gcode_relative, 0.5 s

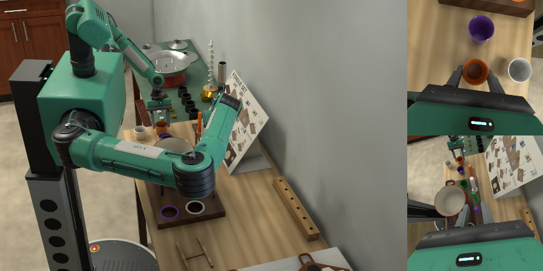R 471 65 343, -21 61 -77, 95 31 -1, 28. L 226 489 42, 12 -45 -88, -97 -26 0, 57. Base. Camera 478 -1348 1309, -2 81 -58, 100 4 2

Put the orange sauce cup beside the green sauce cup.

T2 G91 G1 X0.1 Y0.4 Z-0.1 A-0.2 B0.1 C0.0 S52.1
